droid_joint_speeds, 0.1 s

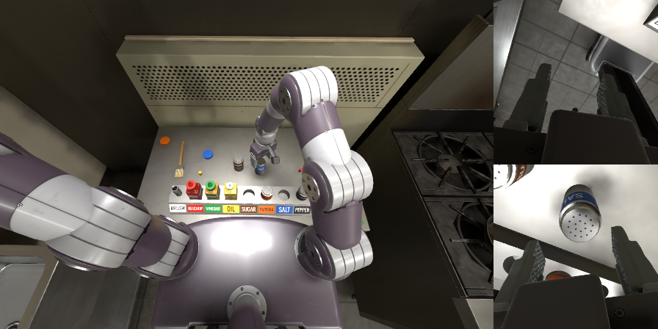R joints -18 39 15 102 2 24 -18, 433 -62 987, 0 1 -100, 57 -82 -1, 70. L joints 68 5 30 117 0 28 -53, 170 456 1073, 0 -1 -100, 26 -97 1, 49. Torso joints 830. Base. Head 0 60. Camera 10 2 1689, 50 0 -87, 0 -100 0

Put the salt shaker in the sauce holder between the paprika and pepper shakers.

[0.00, 0.01, 0.00, -0.03, -0.07, 0.00, 0.08, 0.25, 0.00, 0.00, 0.00, 0.00, 0.00, 0.00, 0.01, 0.47, 0.000, 0.000, 0.000, 0.00, 0.00, 0.00]
